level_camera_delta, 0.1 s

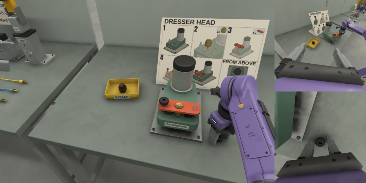R 243 523 332, 0 100 -1, 94 0 34, 45. L -377 220 421, 85 38 35, 36 5 -93, 94. Base. Camera 1391, -5 67 74, 100 7 0

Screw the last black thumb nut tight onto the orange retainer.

R500500500501500500482 L500500500 B500500500
